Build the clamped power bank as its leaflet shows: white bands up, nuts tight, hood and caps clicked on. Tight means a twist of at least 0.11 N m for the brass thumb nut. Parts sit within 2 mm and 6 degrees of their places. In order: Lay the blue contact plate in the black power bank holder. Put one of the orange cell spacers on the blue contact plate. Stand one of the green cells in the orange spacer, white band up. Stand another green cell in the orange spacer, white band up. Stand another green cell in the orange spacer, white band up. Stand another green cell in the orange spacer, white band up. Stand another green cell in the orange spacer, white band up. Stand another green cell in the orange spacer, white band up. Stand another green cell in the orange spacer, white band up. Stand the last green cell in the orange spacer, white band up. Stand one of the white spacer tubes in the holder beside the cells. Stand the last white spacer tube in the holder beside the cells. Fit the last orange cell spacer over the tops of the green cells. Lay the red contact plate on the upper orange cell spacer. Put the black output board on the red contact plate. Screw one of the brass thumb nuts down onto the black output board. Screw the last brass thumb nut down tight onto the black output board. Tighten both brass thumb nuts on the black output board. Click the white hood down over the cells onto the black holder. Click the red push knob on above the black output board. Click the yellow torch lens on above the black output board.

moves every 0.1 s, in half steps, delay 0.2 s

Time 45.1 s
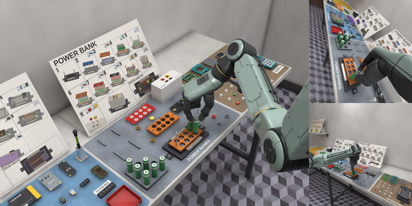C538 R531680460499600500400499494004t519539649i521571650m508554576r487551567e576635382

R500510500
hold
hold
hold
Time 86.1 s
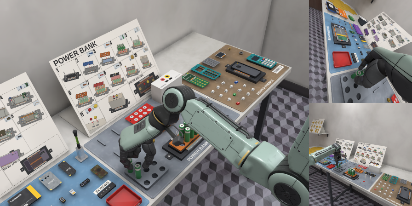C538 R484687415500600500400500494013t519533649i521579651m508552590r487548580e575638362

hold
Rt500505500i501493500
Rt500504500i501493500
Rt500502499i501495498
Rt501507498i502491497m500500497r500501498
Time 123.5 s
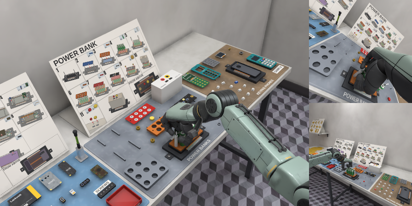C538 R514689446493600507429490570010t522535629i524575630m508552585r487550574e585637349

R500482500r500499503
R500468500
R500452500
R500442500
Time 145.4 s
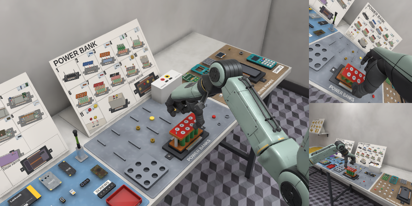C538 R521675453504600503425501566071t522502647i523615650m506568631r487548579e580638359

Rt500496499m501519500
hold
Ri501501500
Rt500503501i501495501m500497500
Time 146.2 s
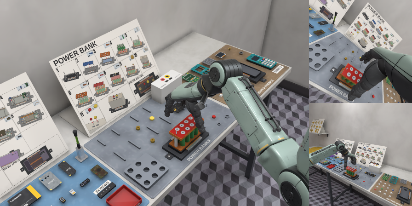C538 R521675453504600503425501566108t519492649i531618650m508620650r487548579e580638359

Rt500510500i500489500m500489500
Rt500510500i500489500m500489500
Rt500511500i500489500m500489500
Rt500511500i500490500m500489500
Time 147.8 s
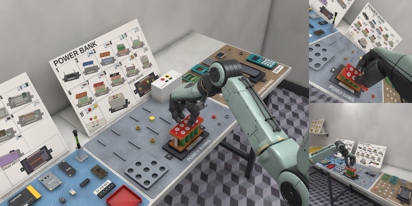C538 R521675453504600503425501566018t519536648i531572650m508574649r487548579e580638359

Rt500501500i500501500m500499500r500501500
Rt500502500i500499500
Rt500505499i500498499m500497499r500500498
R500498502t500499501i500502501m500501501r500499501
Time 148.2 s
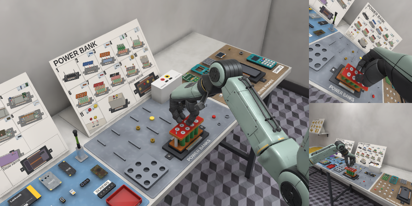C538 R521675453504600503425501566014t520540648i530572650m508573649r487549579e580638359

R500496506i500503501m500501501
R501494512
R501496516m500501500
R501498516
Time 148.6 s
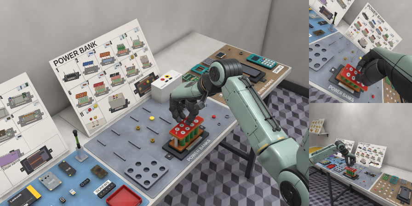C538 R521675454504600503425501566015t520540649i530573650m508573650r487548580e579638360

R503500516
R503500518
R501500518
R501502516
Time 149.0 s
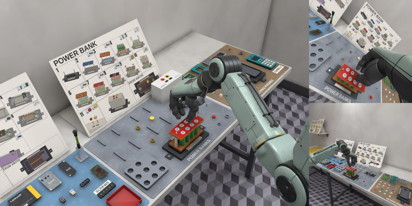C538 R522674458504600503425501566016t520539649i530574650m508574650r487548580e578638363

R501502516
R501502518500500502500
R501502518
R501502516
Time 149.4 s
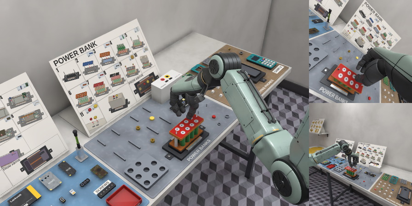C538 R522675462503600503425501566016t520539649i530574650m508574650r487548580e577637366

R501504516
R501504518500500500500
R501502518
R503502516
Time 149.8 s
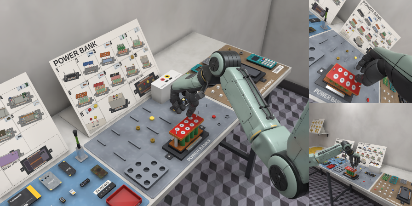C538 R522676465503600503425500566016t520539649i530574650m508574650r487548580e576637370

R503502516
R501502516
R501504516
R501504516498500502500
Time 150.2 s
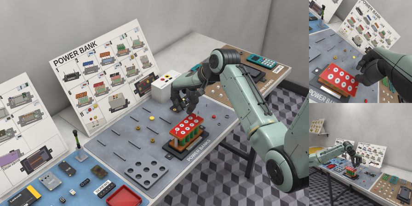C538 R523676469503600503425500566016t520539649i530574650m508574650r487548580e575636373

R501502518
R501502518
R501502516
R501504516
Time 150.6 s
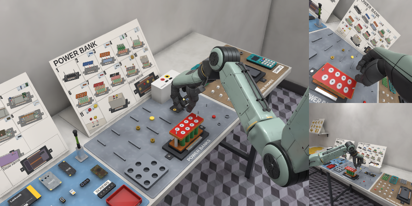C538 R523677474502600501425500566016t520539649i530574650m508574650r487548580e574636376

R501502516
R503502516
R503504518
R501502518
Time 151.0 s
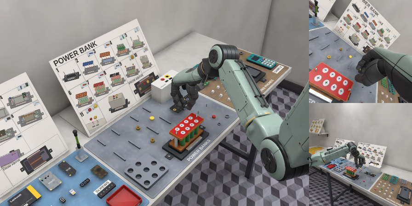C538 R523678477502600501425501566016t520539649i530574650m508574650r487548580e573635379

R499502516
R501502516
R501504516
R501502518500500502500
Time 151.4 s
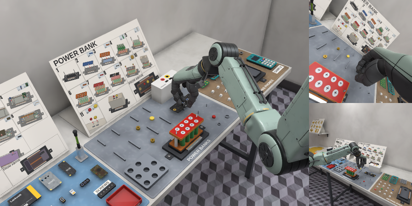C538 R523678481502600501425501566016t520539649i530574650m508574650r487548580e573634383

R501502518
R503504516
R503504516
R501502516500500500500
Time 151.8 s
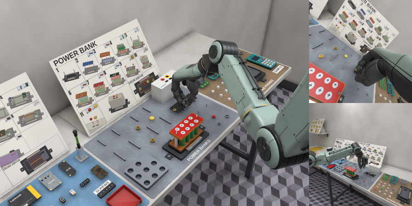C538 R524679484501600501425500566016t520539649i530574650m508574650r487548580e572633386

R501502516
R501502516
R501502518
R501502518
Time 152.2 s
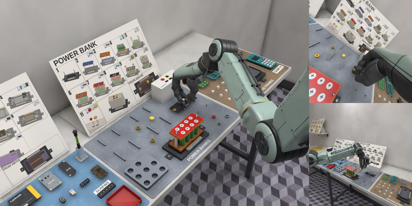C538 R524680489501600501425500566016t520539649i530574650m508574650r487548580e572632389

R501504516
R501504516500500502500
R501502516
R503502518
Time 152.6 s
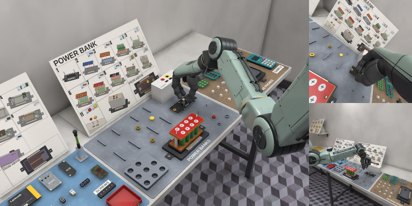C538 R524681492500600501425500566016t520539649i530574650m508574650r487548580e571631393

R501504516
R501502516
R501502516
R501504516498500500500
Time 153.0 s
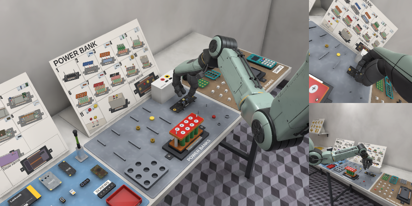C538 R525681496500600501425500566016t520539649i530574650m508574650r487548580e571630396

R501506516
R501506518
R501508516
R501508514
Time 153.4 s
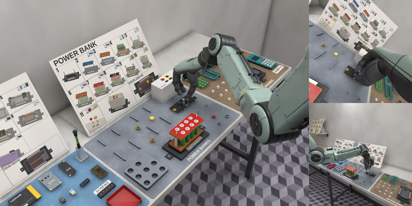C538 R525682500500600500425500566016t520539649i530574650m508574650r487548580e570628400

R501512518
R503520520
R501526514500500502500
R502526508
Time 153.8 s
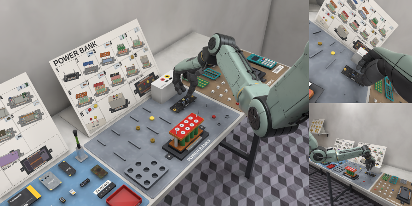C538 R525686504500600500425501566016t520539649i530574650m508574650r487548580e570626404

R502516502
R500504500
hold
hold
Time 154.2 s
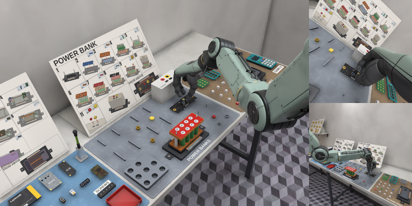C538 R525689505499600499425500566016t520539649i530574650m508574650r487548580e570625405

R500514500
R500526498
R500528498
R500522500502502498500
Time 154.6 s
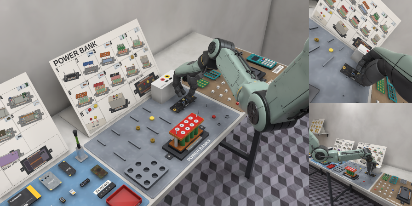C538 R525692505499600499425500566016t520539649i530574650m508574650r487548580e570625406

R500518500
R500512500500500500500
R500506500
hold
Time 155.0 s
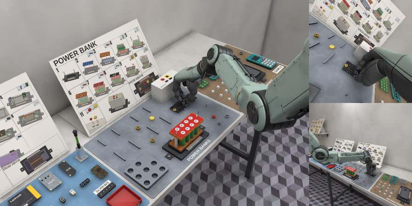C538 R525696505500600500425500567016t520539649i530573650m508574650r487548580e570625406

hold
Rt500504500i500496500m500496500
Rt500506500i500495500m500495500
Ri500494500m500495500
R502504498t500505500i500493500m500495500
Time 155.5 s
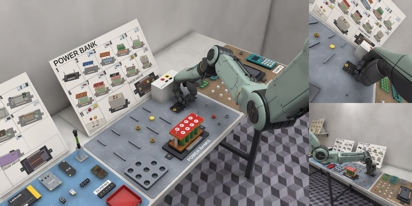C538 R525696505500600500425500566013t520541649i531572650m508572650r487548580e570625406

Rt500500499i500493500m500495500
Ri500493499m500495499
Rt500505499i500497499m500499499r500501499
Rt501513497i499497498m500498498r500501497
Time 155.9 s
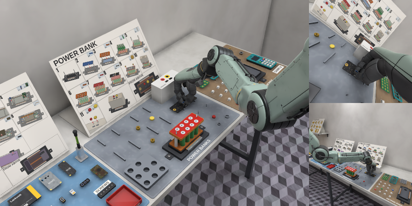C538 R525696505500600500425500566003t520544649i531566651m508566650r487548580e570625406

Rt502519495i498495498m500496498r500500496
Rt502518494i498493497m499494497r500500496
R500496500i498491497m499493497r500500497
R500488500t502515495r500500497
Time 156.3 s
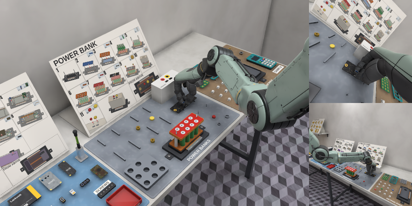C538 R525697505500600500425500566001t520546649i531566651m509567650r487548577e570625406

R500476498r500500497
R500462492r500500497
R499452474r500501497
R499448450
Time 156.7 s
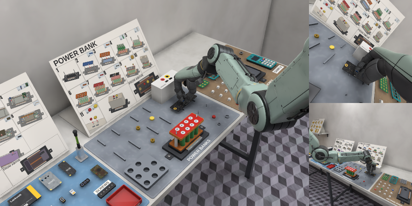C538 R526693505500600500425500567000t519546649i531565651m508566650r487549573e570626404

R498452428r500501497
R497460414
R497468406
R497470404r500502498
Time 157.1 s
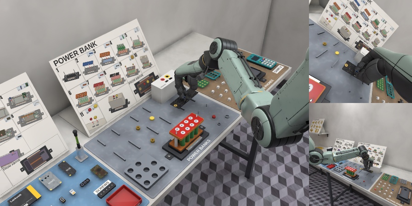C538 R525682492500600501425499567000t519546649i531565651m508566650r487550569e572632390

R497470404
R497470404
R499472408
R498478418
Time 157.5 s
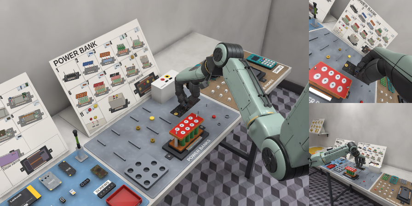C538 R525674468500600501426499567000t519546649i531565651m508566650r487552567e576637372

R498490436
R498506462
R499514482
hold
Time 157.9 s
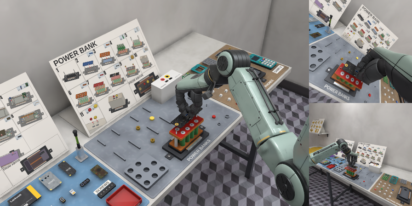C538 R525671455500600501425500567000t519546649i531565651m508566650r487552567e579638360

hold
hold
hold
R500504498502502502500
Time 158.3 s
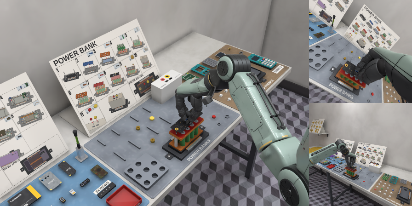C538 R525672453500600500425500567000t519546649i531565651m508566650r487552567e579638359

R502506498502502504500
R502508498502502504500
R502508500504502504500
R502510500502502504500
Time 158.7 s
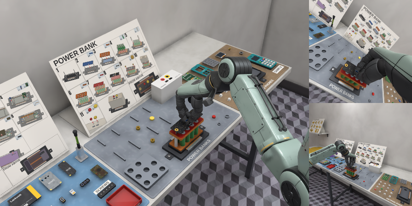C538 R525673453498600501426498567000t519546649i531565651m508566650r487552567e580638358

R500510500
R500510500
R500512500
R500512500
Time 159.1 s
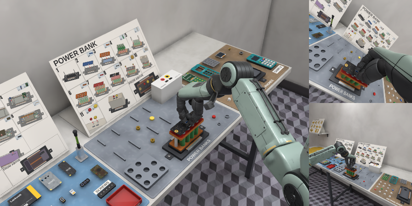C538 R525676453496600502427496568000t519546649i531565651m508566650r487552567e581638356

R500508500
R500504500
hold
hold
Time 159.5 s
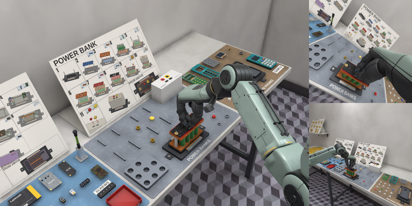C538 R525678453496600502427496568000t519546649i531565651m508566650r487552567e581638356

hold
Rt502508497i499495498m500496498
Rt501500500i500499500m500499500
Rt500499500i500501500m500501500
Ri500501500
Rt500500499i500501500m500501500
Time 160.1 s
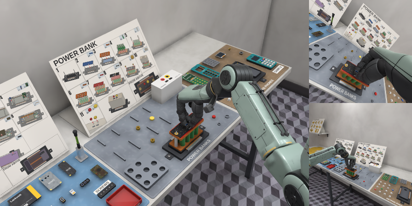C538 R525678453496600502427496568004t519544649i531566651m508567650r487552567e581638356

Rt500499500i500502500m500502500
Rt500495500i500506500m500505500r500500501
Rt500495500i500508499m500505500r500498506
Rt500497500m500503500
Ri500506499r500499506
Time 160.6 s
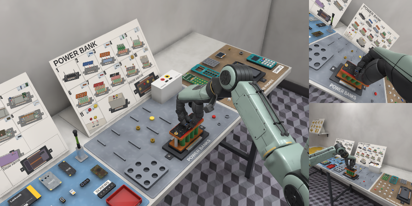C538 R525678453496600502427496568011t519541649i531570650m508572650r487551569e581638356

Ri500502500r500499506
R500498500i500498500r500499506
R500492500
R500482500
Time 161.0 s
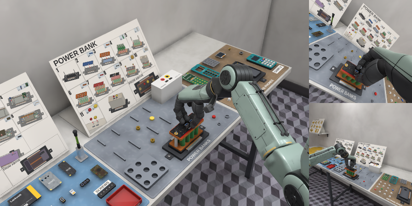C538 R525678453496600502427496568015t519540649i531575650m508573650r487549577e581638356

R500474500
R500474500
R500480500
hold
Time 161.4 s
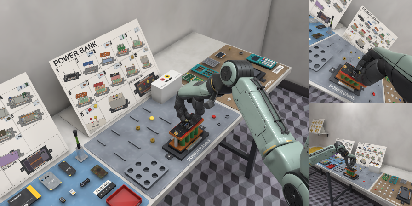C538 R525673453496600502427496568014t519540649i531573650m508573650r487549579e580638357

R500498500r500499501
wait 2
Rt500499500i500502501m500499499
Rt500488503i499515504m499491493
Rt500469503i497533504m498479471
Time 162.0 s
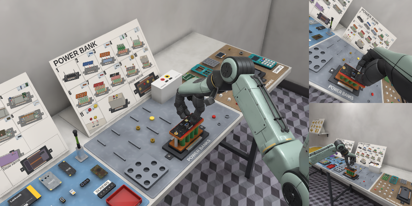C538 R525671453496600502427496568015t519539649i531574650m508572649r487548580e580638357

Rt500456499i493542499m499480453
Rt500460496i490536495m500491452
Ri493520495m501500473
Ri495509497m501501490
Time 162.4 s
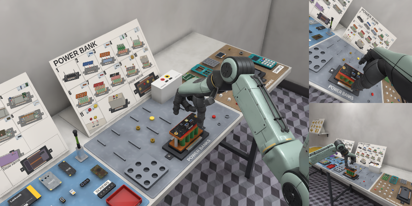C538 R525671453496600502427496568067t519498650i524616651m507550602r487548580e580638357

Ri498502499m501501496
hold
R498498500t500507501i500497501
R494496500500496500500t500510501i500496501
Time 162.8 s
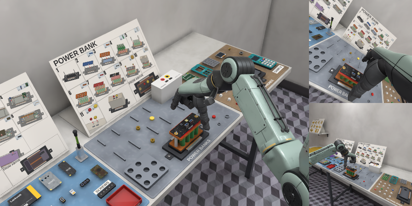C538 R525671453496600502427496568081t519488648i520622649m508553590r487548580e580638357

R492496500500494500500t500512501i500494501
R492500502500494498500t500511500i500492500
R492502502500494498500t500511500i500494499
R492502502500494500500t500510499
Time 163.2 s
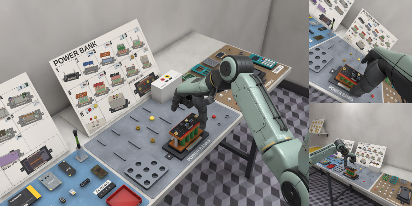C538 R523671453496600502425496565063t519501649i520613652m508553590r487548580e580638358

R492502502500494500500t500509495i500496499
R492502502500494500500t501511488i500493500
R492502500500494500500t502510484i500491496
R492502500500494500500i500490490
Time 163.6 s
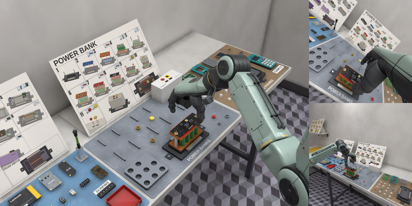C538 R522672454497600502422496562046t520515644i520606650m508553590r487548580e579638360

R492502500500494500500t501506491i501490485
R492504502500494500500t501507495i502491484
R492504502500494500500t500510497i502491490
R492502502500494500500t501506499i502491496
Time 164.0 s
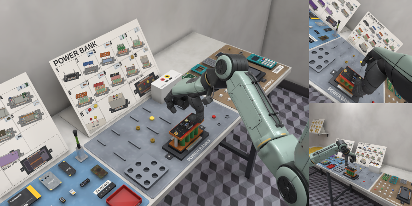C538 R520672454497600501419497558029t522524630i521591635m508553590r487548580e579638362

R492502500500494500500t500506500
R492504500500494500500t500503500i500495500
R492504500500494500500t500501500i500495500
R492504502500494500500
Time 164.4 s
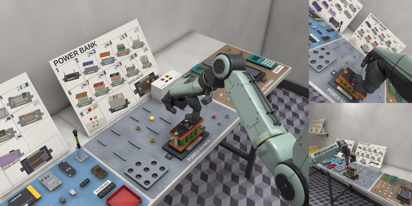C538 R518673454497600501416497554016t522532629i523582631m508553590r487548580e578638363

R492504502500494500500t500501500
R492504502500494500500t500498500
R492504502500494500500t500501499i500497499m500500498r500501498
R492504500500494500500t500501500i500499500m500500499r500501500
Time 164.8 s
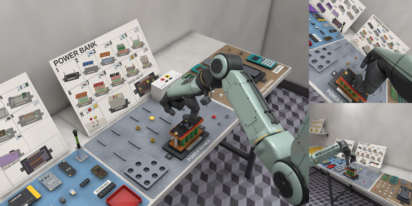C538 R516674454497600501414497550014t522533629i523579631m508553590r487548580e577637365

R492504500500494500500t500501500
R492504502500494500500t500502500i500498499m500500499r500500499
R492504502500494500500t500501500i500501500m500500501r500499500
R492504500500494500500
